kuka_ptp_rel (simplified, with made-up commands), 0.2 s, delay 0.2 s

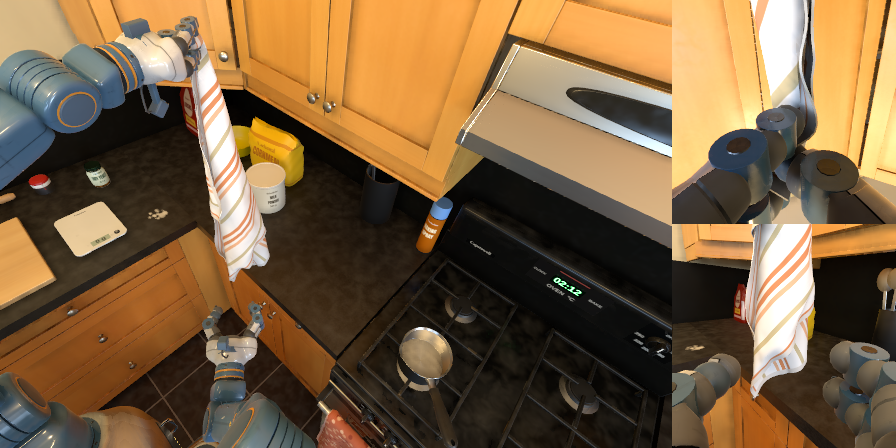R joints -3 48 10 140 145 81 -114, 436 81 1140, 67 74 9, 74 -67 0, 60, tips 0 -42 116, 15 40 117, -15 40 117. L joints -85 25 -96 70 -13 20 -72, 566 247 1665, 97 26 0, -26 97 0, 0, tips 0 -1 112, 23 4 113, -22 -1 116. Torso joints 270. Camera 296 -293 1870, 53 41 -74, 67 -74 8

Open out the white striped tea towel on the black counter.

R: GRIP(59.4)
